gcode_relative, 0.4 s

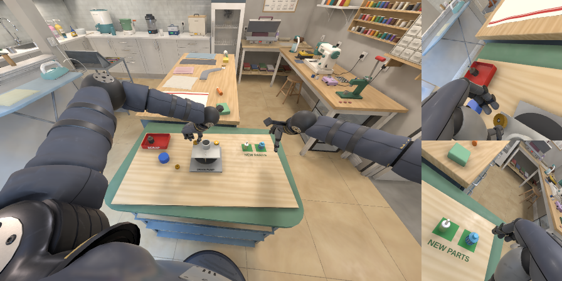R 671 -72 168, 0 0 -100, 97 24 0, 96, tips 15 -12 123, 21 106 124, 4 106 125, -13 107 122, -28 104 102. L 552 290 146, 0 0 -100, -24 -97 0, 25, tips 15 -27 124, 24 -66 125, 6 -67 125, -10 -42 58, -22 -41 52. Base. Head 22 46. Camera 125 31 647, 65 26 -72, 38 -93 0

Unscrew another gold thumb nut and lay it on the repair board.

T1 G91 G1 X0.2 Y-1.0 Z0.3
T2 G91 G1 X0.3 Y-2.3 Z-5.1 A-0.1 B-0.1 C-43.9 S28.1
T2 M100 (thumb) -0.2 1.0 0.1
T2 M100 (index) 0.0 -1.2 0.2
T2 M100 (middle) 1.0 -1.2 -0.1
T2 M100 (ring) 0.1 1.2 3.8
T2 M100 (little) 0.4 0.3 4.1
